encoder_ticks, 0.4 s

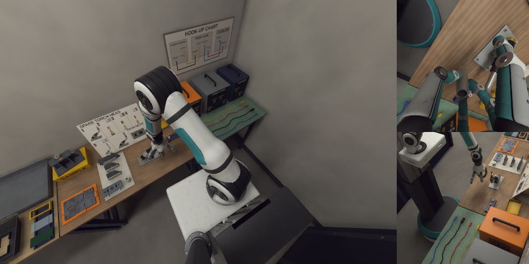R joints -22 43 117 0 14 32, 493 176 150, 9 4 -100, 98 -18 8, 18, tips 0 -17 146, 90 -29 145, 9 13 146, -10 14 146, -89 -29 145. Torso joints 892. Base. Camera 5 154 1006, 49 -27 -83, -48 -88 0
1798,2539,3384,2049,2204,2413,18,0,-17,146,90,-29,145,9,13,146,-10,14,146,-89,-29,145,892,0,0,2048

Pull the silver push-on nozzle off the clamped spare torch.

1796,2683,3286,2050,2218,2414,3,0,14,122,90,-29,145,-7,-12,125,6,-10,126,-89,-29,145,892,0,0,2048
